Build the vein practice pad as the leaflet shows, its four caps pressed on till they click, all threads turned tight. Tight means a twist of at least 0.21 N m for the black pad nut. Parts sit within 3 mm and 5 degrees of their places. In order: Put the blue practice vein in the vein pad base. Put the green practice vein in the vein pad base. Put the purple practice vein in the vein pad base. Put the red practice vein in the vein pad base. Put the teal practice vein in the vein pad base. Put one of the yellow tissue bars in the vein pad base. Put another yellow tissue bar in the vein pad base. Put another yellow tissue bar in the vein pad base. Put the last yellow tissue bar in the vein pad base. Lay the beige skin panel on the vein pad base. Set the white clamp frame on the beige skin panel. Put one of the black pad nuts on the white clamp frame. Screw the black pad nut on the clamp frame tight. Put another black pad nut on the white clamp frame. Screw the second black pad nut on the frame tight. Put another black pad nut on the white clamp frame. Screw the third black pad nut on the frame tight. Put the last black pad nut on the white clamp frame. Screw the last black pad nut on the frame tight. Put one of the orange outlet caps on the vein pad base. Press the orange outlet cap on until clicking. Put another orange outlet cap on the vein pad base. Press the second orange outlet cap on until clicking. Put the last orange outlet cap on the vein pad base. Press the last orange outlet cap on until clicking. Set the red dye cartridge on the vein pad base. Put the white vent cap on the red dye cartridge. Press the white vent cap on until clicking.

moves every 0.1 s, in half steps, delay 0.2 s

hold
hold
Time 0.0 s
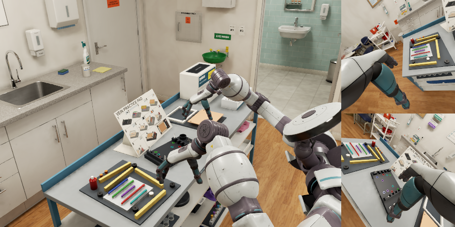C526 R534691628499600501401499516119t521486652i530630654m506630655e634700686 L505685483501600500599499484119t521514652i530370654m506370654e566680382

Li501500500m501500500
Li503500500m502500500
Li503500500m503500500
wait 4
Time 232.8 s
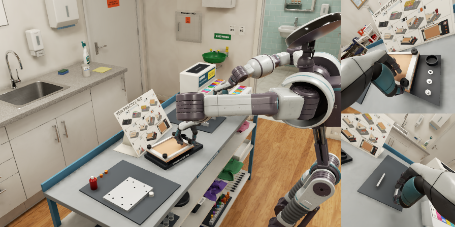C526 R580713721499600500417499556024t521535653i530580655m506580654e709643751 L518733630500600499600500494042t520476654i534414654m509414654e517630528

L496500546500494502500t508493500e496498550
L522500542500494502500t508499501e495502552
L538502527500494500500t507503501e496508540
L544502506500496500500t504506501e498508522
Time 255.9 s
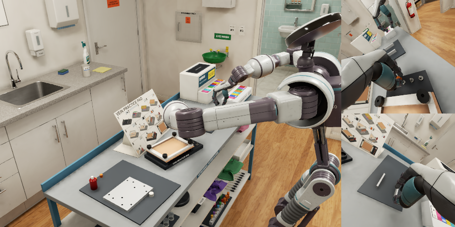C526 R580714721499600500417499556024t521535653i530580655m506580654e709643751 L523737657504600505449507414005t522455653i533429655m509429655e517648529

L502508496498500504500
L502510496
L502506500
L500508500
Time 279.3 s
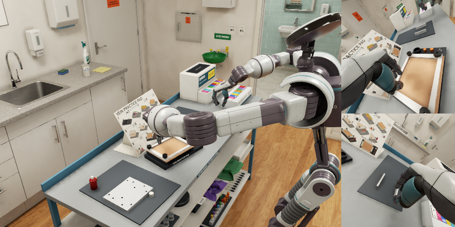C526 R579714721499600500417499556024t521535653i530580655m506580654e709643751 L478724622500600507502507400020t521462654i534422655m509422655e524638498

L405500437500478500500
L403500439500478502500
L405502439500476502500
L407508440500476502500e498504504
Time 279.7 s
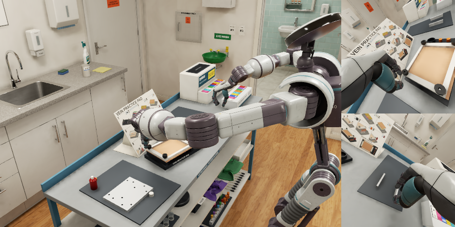C526 R579714721499600500417499556024t521535653i530580655m506580654e709643751 L458723610500600507518507402020t521462654i534422655m509422655e526638495

L407510440500476502500e495504510
L407516442498478502500e494510518
L405518441498478502500e492516521
L407520440500478502500e490518525
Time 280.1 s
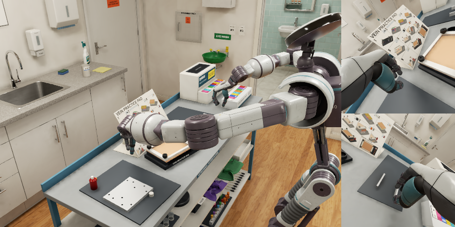C526 R580714721499600500417499556024t521535653i530580655m506580654e709643751 L439724598499600507534507406020t521462654i534422655m509422655e525640496

L407522440500476502500e489520531
L407520442500476502500e489522539
L407522442498476502500e485526551
L411532442498478500500e485534561
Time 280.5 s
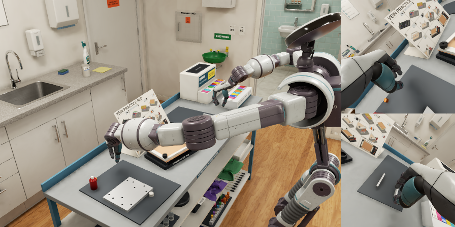C526 R579713721499600500417499556024t521535653i530580655m506580654e709643751 L420728586498600506548507413020t521462654i534422655m509422655e524644501

L412530446500478502500
L426538455500476502500
L441542465498478502500
L466542481498484502500
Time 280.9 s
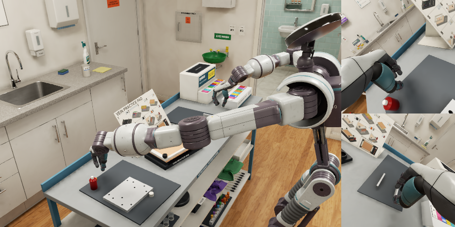C526 R580714721499600500417499556024t521535653i530580655m506580654e709643751 L404733575497600506560506420020t521462654i534422655m509422655e520651513

L487542493498490502500
L496528500
hold
L500502502
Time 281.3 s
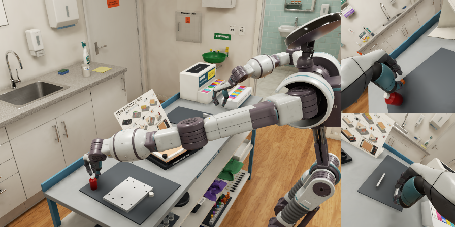C526 R579714721499600500417499556024t521535653i530580655m506580654e709643751 L396742570496600505569506428020t521462654i534422655m509422655e519658524

hold
hold
hold
hold
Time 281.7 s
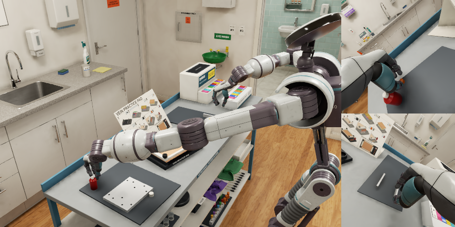C526 R580714721499600500417499556024t521535653i530580655m506580654e709643751 L396742570496600505569506428020t521462654i534422655m509422655e519659525

L502510500
L502520502
L502524502
L500520502
L498516500
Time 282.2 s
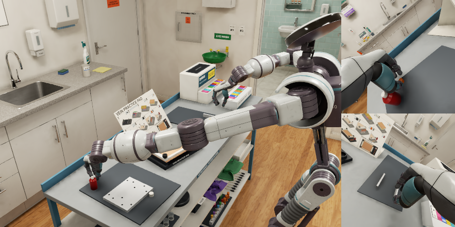C526 R580714721499600500417499556024t521535653i530580655m506580654e709643751 L396744571496600505569507428020t521462654i534422655m509422655e520660526

L500516500
hold
hold
hold
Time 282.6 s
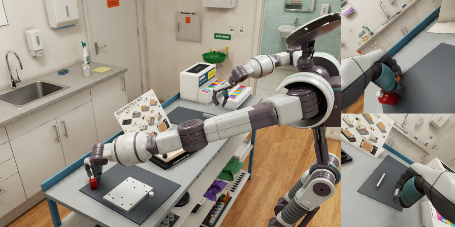C526 R579714721499600500417499556024t521535653i530580655m506580654e709643751 L396748571496600505569507428020t521462654i534422655m509422655e520663529

Lt500496500i500505500m500504500
Lt500494500i500506500m500506500
Li500506500
Lt500493500i500506500m500506500
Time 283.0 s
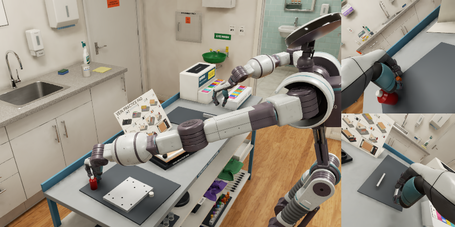C526 R580714721499600500417499556024t521535653i530580655m506580654e709643751 L396748571496600505569506428019t521462654i534423655m509423655e520663529

Lt500494500i500506500m500506500
Lt500498499i500507499m500501499
Lt500494498i499502499m499502498
Lt501490497i499502499m499504498
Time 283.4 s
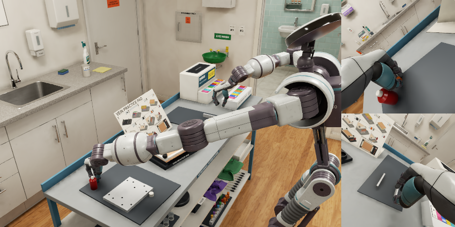C526 R580714721499600500417499556024t521535653i530580655m506580654e709643751 L396748571496600505569506428007t521457655i534431655m510429656e520663529

Lt502486496i499502498m499505498
Lt501489497
Lt501492497m500504498
Li499504499
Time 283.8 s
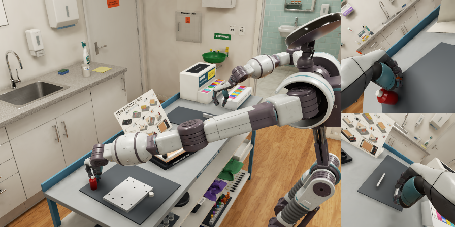C526 R580714721499600500417499556024t521535653i530580655m506580654e709643751 L396748571496600505569506428005t521455653i534431655m509429655e520663529

hold
hold
L500484500
L500466500
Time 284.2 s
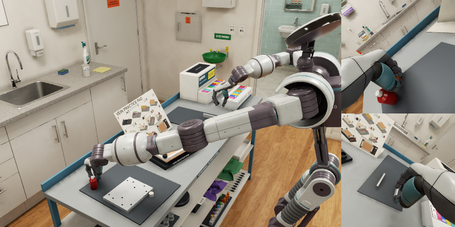C526 R579714721499600500417499556024t521535653i530580655m506580654e709643751 L396748571496600505569506428005t522456653i534431655m509429654e520663529

L502442500500508500500t500491498e497458470
L508428503500516500500e496454474
L521414512500520500500e500444454
L536408519500520500500t500490497i499505498m500505498e506438432
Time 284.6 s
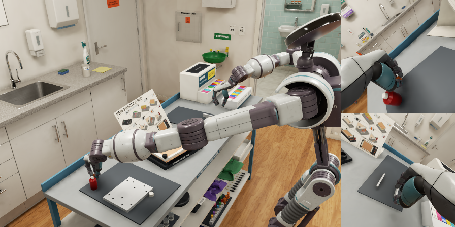C526 R579714721499600500417499556024t521535653i530580655m506580654e709643751 L397741571496600505567506426005t522456653i534431655m509429654e519659525

L559420531500522500500e513440417
L581440541500522498500e517450415
L596468549500522498500e519464421
L598484555502522498500e520474435
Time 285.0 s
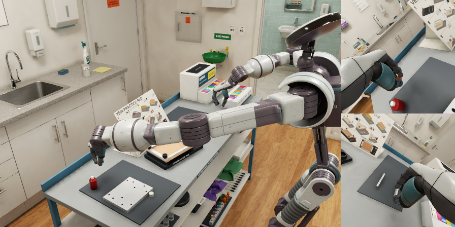C526 R579714721499600500417499556024t521535653i530580655m506580654e709642751 L405724576496600505555506417005t522455653i534431654m509429654e520647512

L599494557502522498500e519482447
L602500555502522498500e516488457
L602500555500522498500e515490465
L602500555500522498500e512490473
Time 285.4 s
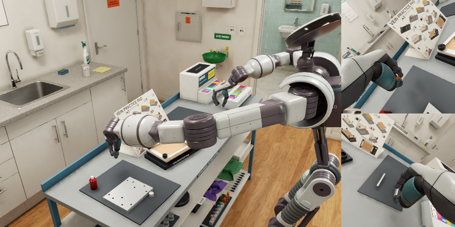C526 R580714721499600500417499556024t521535653i530580655m506580654e709643751 L425721586497600505542506410005t522455653i534431654m509429654e524641498

L604502555500522498500e510494479
L602502555502522498500e508494481
L602498555502522498500
L602502555500522498500
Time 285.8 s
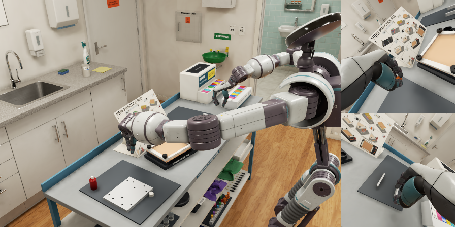C526 R580714721499600500417499556024t521535653i530580655m506580654e709643751 L446721597497600506528506404005t522455653i534431654m509429654e527638492

L600498555500522498500
L600498555500522498500e500494504
L602502555500522498500e497492508
L601498557500522498500e495492510
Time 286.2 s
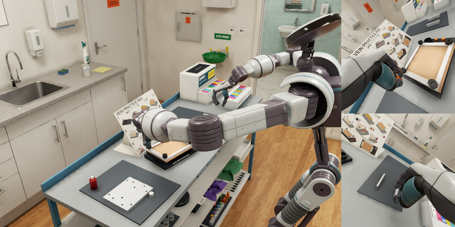C526 R579713721499600500417499556024t521535653i530580655m506580654e709643751 L464721606498600506515506401005t522455653i534431654m509429654e528637489

L604504555500522498500e493500513
L602502555500522498500e493500515
L600496555502522498500e490496521
L602502553500522498500e488498527
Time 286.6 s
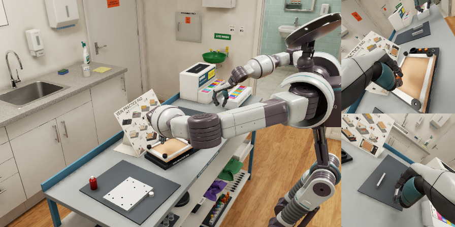C526 R580714721499600500417499556024t521535653i530580655m506580654e709643751 L487721619500600506499506400005t522455653i534431654m509429654e527636491

L602504553500522498500e485500533
L600496555500522498500t499490497e485496535
L600502555500522498500e484498541
L600508553500522500500e484502545
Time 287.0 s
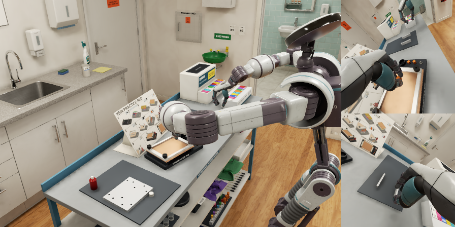C526 R579714721499600500417499556024t521535653i530580655m506580654e709643751 L507721630501600506483506402005t522455653i534431654m509429654e525635496

L596518553500520500500e483506551
L590536548500520498500e481516555
L567552536500522498500e483530551
L544564522500522498500e488538541
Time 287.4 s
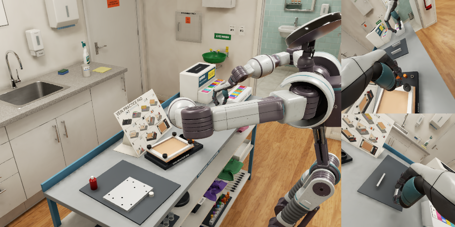C526 R580714721499600500417499556024t521535653i530580655m506580654e709642751 L525723639502600506471506405005t521455653i534431654m509429655e522635505

L519556512502516500500
L508546505502508500500
L500528500
hold
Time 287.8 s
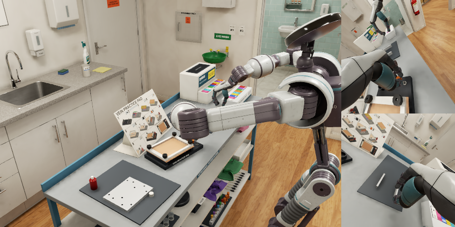C526 R579714721499600500417499556024t521535653i530580655m506580654e709643751 L535735645503600505457506410005t521455653i534431654m509429655e519641514

L500500500500502500500
hold
hold
hold
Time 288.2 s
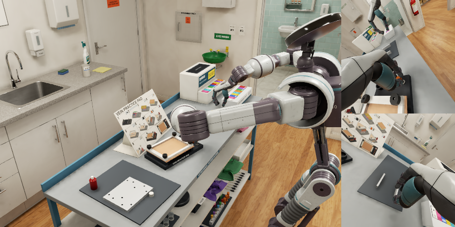C526 R580714721499600500417499556024t521535653i530580655m506580654e709643751 L535737644503600505456506410005t521455653i534431654m509429655e519644515

hold
L502504498
L502508498498500502500
L502510498
L502506500
L500508500
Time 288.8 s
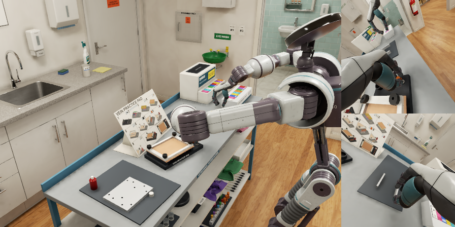C526 R580714721499600500417499556024t521535653i530580655m506580654e709643751 L535738644503600505456506410005t521455653i534431654m509429655e519644515

L500510500
L500510500
L500510500
hold
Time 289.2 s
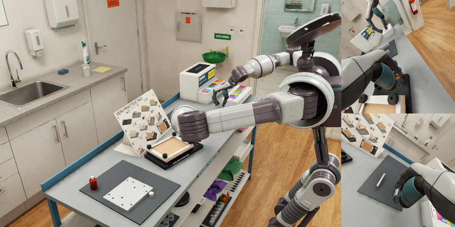C526 R579714721499600500417499556024t521535653i530580655m506580654e709643751 L536740644502600505456505410005t521455653i534431654m509429655e519645515

L500504500
hold
hold
L500504500
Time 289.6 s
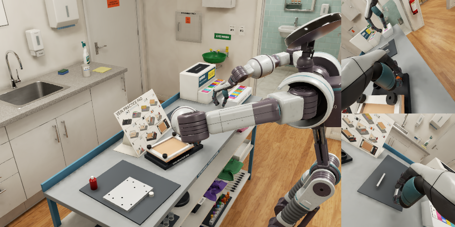C526 R579714721499600500417499556024t521535653i530580655m506580654e709643751 L536741644502600505456505410005t521455653i534431654m509429655e519645516

L500510500t500493498i499503499m500504498
Lt500498500i500501500m500501500
Lt500501500i500499500m500499500
hold
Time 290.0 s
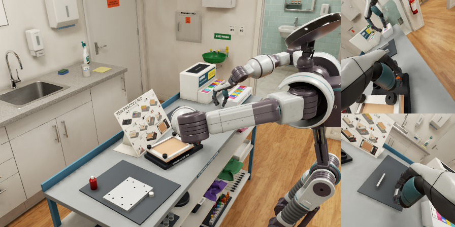C526 R580714721499600500417499556024t521535653i530580655m506580654e709643751 L536742644502600505456505410005t521455653i534431654m509429655e519646516

Li500499500m500499500
Lt500501500i500499500m500499500
Lt500503500i500497500m500497500
Lt500505500i500495500m500495500
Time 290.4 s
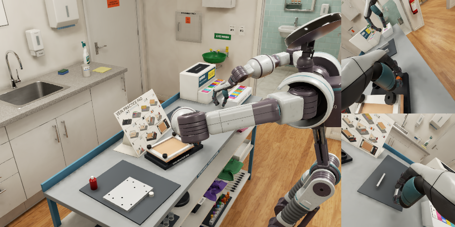C526 R579714721499600500417499556024t521535653i530580655m506580654e709643751 L536742644502600505456505410008t521457654i534430655m509428655e519646516

Lt500503500
Lt500501500i500497500m500499500
L500498500
L500486500
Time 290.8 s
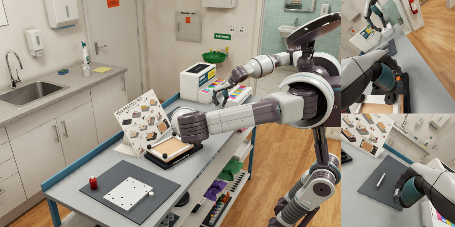C526 R579714721499600500417499556024t521535653i530580655m506580654e709643751 L536742644502600505456505410017t521461654i534425655m509423655e519646516

L500474502e498480500
L503474510
L506482523
L510494529500500498500
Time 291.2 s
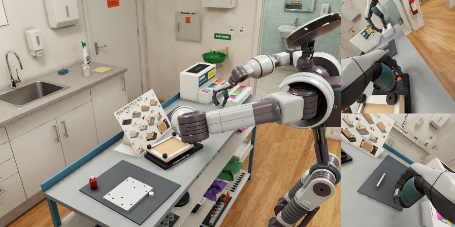C526 R579714721499600500417499556024t521535653i530580655m506580654e709643751 L536740644502600505456505410017t521461654i534424655m509424655e519645516

L506500529
L505508516
L501510506
L500512498t501499500
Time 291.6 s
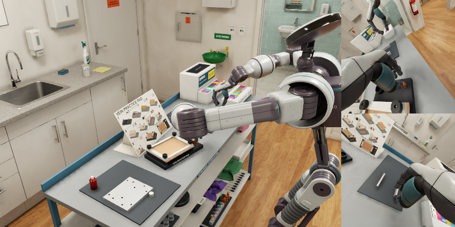C526 R580714721499600500417499556024t521535653i530580655m506580654e709643751 L537738648503600505456506410017t521461654i534424655m509424655e518644520

L500518498
L500526498
L500532500502500498500
L500536500
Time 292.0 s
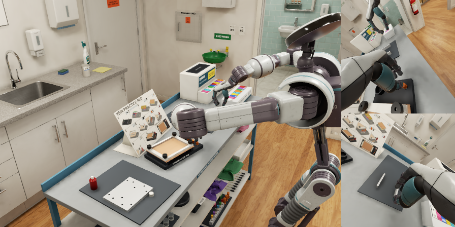C526 R580714721499600500417499556024t521535653i530580655m506580654e709643751 L537738650503600505456505410016t521460653i534424655m509424655e518644521

L502538500
L502540498
L502538500
L502530500e502514498
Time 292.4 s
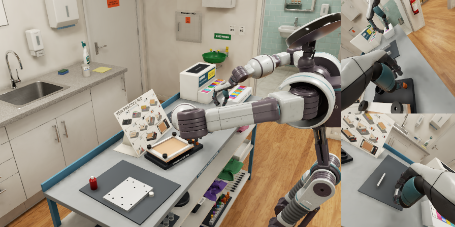C526 R580714720499600500417499556024t521535653i530580655m506580654e709643751 L537739650502600504456505410015t521460653i534424655m509424655e518645521

L502520500
L502510500t501501501
L502500500t501501501
L502494500
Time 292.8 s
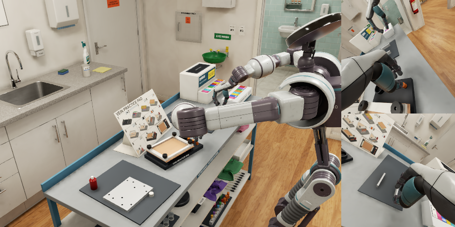C526 R580714721499600500417499556024t521535653i530580655m506580654e709643751 L537739650502600504456504410015t521459653i534424655m509424655e518643522

L502490500t501501500
L500490498
L500494498t499500500
hold
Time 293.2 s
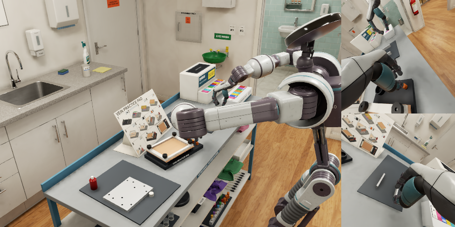C526 R579714721499600500417499556024t521535653i530580655m506580654e709643751 L537738650503600505456506410016t522461654i534424655m509424655e518644521

hold
hold
hold
L502484500i499499500m500499500
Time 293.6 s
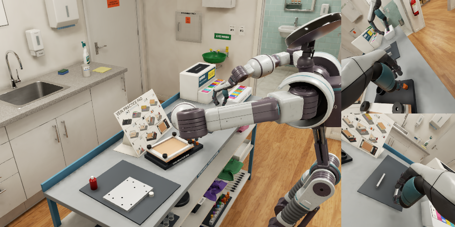C526 R580713721499600500417499556024t521535653i530580655m506580654e709643751 L537737650503600506456507410016t521461654i534424655m509424655e518644520

L500466498498498500500t500504500i499495500m500496500
L487446491498490500500t500507500i500492500m500492500e502462482
L470444481498484500500t500510500i500490500m500490500e505458466
L445452463500480500500t500511500i500489500m500489500e511466449
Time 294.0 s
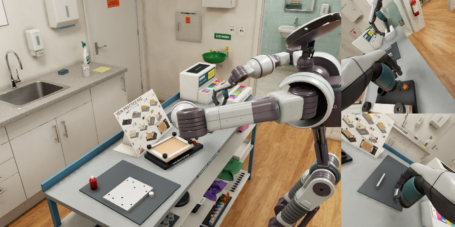C526 R579714721499600500417499556024t521535653i530580655m506580654e709643751 L537734650503600505457506410019t521461654i533423655m509422655e518642519

L424468447500478500500e516480437
L409484438498478500500e520492433
L405492435498478500500e519498441
L405498435498478500500e519500445
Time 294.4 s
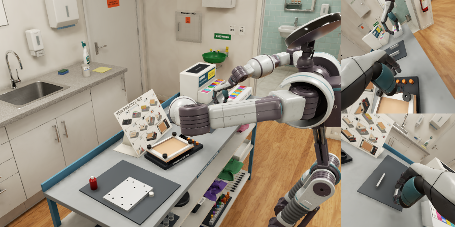C526 R580714721499600500417499556024t521535653i530580655m506580654e709643751 L527724643502600505469506405043t521473654i533410655m509410655e520635510

L409504436498478500500e518502451
L407500438498480500500e518500455
L405498437498480500500e517498461
L407506436498478500500e515504467
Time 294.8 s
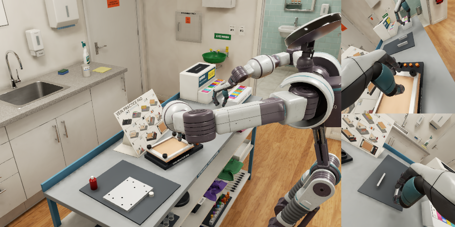C526 R580714721499600500417499556024t521535653i530580655m506580654e709643751 L508723630502600504483505401046t521475654i533409655m509409655e524636498

L405500437498478502500e515500469
L407500438498478502500e512500473
L407502438498478500500e510502477
L407500438498478500500e510502481
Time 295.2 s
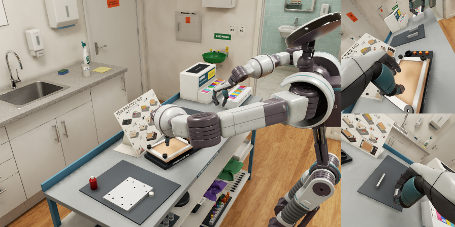C526 R579713721499600500417499556024t521535653i530580655m506580654e709642751 L492723619502600504496504400046t521475654i533409655m509409655e527636491

L405500435498480502500e507502487
L407500436498480502500e507500489
L409506436498478500500e503504494
L407500438498478502500e500502498
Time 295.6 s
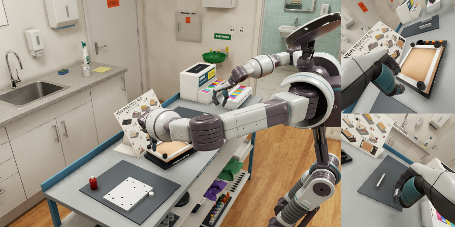C526 R579713721499600500417499556024t521535653i530580655m506580654e709642751 L470722605501600503513503401046t521475654i533409655m509409655e529636487

L407498438498478502500e500502502
L407500438498478502500e497504506
L407500438498478500500e495504512
L407504438498480500500e492506517
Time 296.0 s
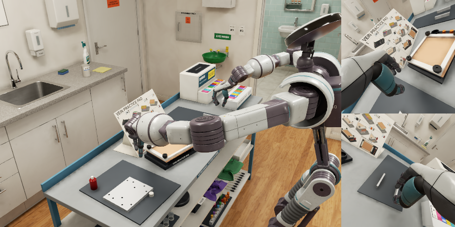C526 R579714721499600500417499556024t521535653i530580655m506580654e709643751 L452723592501600502528502404046t521475654i533409655m509409655e529637487

L405500437498480502500e490506521
L407500436498478502500e488508525
L409504436498478502500e485510533
L407500438498478502500
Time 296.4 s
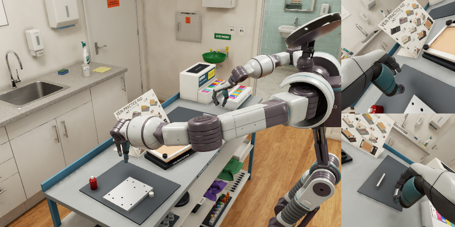C526 R579713721499600500417499556024t521535653i530580655m506580654e709643751 L433723579501600502541501409046t521475654i533409655m509409655e528638490

L407502438498478502500
L409514438496478502500
L413520442498478502500
L428534453498478502500
